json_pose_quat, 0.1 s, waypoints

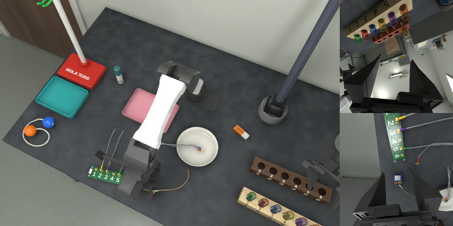R 483 -355 82, 8 -9 -99, -97 -22 -5, 62. L 305 188 192, 80 -13 -59, 45 78 44, 75. Camera 625 -123 1048, -39 -20 -90, -44 90 -1
{"right": {"position": [0.483, -0.355, 0.082], "rotation": [0.011, 0.778, -0.625, 0.057], "gripper": 0.062}, "left": {"position": [0.305, 0.188, 0.192], "rotation": [0.442, 0.318, 0.834, 0.093], "gripper": 0.075}}

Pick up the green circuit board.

{"right": {"position": [0.483, -0.355, 0.074], "gripper": 0.063}, "left": {"position": [0.304, 0.186, 0.193]}}
